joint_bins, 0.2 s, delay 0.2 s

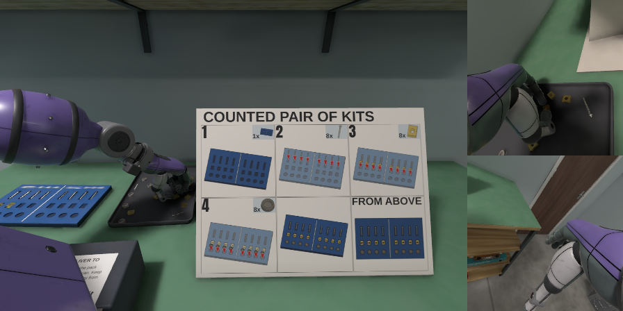R joints -52 63 134 130 106 -79 19, 332 -398 239, 17 0 -98, 98 0 17, 96, tips 15 -12 123, 21 106 124, 4 106 125, -13 107 122. L joints 72 114 -59 108 110 -26 -10, 421 508 10, 3 0 -100, -100 4 -3, 4, tips 18 -32 106, 19 -59 108, 6 -44 69, -10 -40 61. Torso joints 256. Base. Head 45 27. Camera 195 65 369, 63 63 -45, 71 -71 0

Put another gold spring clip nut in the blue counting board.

128 128 128 128 128 128 128 255 128 128 128 128 128 128 128 128 128 128 128 128 128 128 128 128 128 127 128 3 128 128 128 128 128 128 128 128 128 128 128 128 128 128 128 128 128 128
